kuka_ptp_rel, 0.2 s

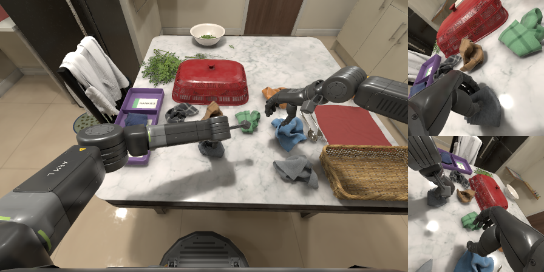R joints 89 62 -99 101 88 -42 -1, 502 -254 179, 0 1 -100, 77 64 1, 44, tips 15 18 124, 21 76 125, 4 77 125, -12 77 122, -27 79 109. L joints 64 5 -91 75 31 -79 93, 506 -37 22, -7 -2 -100, -97 -24 8, 24, tips 15 -29 124, 21 -67 125, 4 -68 125, -12 -67 121, -28 -69 109. Torso joints 320. Base. Head 0 52. Camera 78 -2 643, 60 0 -80, 0 -100 0

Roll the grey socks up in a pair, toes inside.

L: PTP_REL {A1 -0.10, A2 0.08, A3 0.32, A4 0.15, A5 0.61, A6 -0.08, A7 -0.23}
L: GRIP(20.8)
L: SET_thumb({thumb_x -0.1, thumb_y 1.8, thumb_z 0.9})
L: SET_index({index_x 0.0, index_y 2.2, index_z 0.3})
L: SET_middle({middle_x 0.0, middle_y 4.5, middle_z 0.3})
L: SET_ring({ring_x 0.0, ring_y 2.7, ring_z 0.0})
L: SET_little({little_x 0.0, little_y 2.8, little_z 0.0})
